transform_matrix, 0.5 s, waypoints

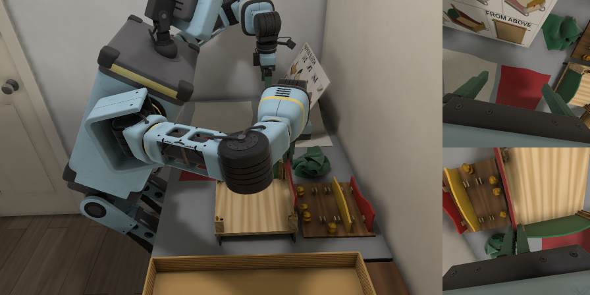R 467 -174 919, -1 0 -100, -100 0 1, 5. L 437 130 1010, -1 1 -100, -1 -100 -1, 110. Base. Camera 318 -961 1527, -4 81 -58, 100 0 -7
right matrix: -0.001 -1.000 -0.005 0.467 -1.000 0.001 -0.003 -0.174 0.003 0.005 -1.000 0.919; gripper: 0.005
left matrix: 1.000 -0.009 -0.006 0.437 -0.009 -1.000 0.006 0.130 -0.006 -0.006 -1.000 1.010; gripper: 0.110
base: 0.000 0.000 0.000

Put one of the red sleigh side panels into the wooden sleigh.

right matrix: -0.009 -1.000 0.003 0.467 -1.000 0.009 -0.004 -0.174 0.004 -0.003 -1.000 0.905; gripper: 0.000
base: -0.001 0.000 0.000
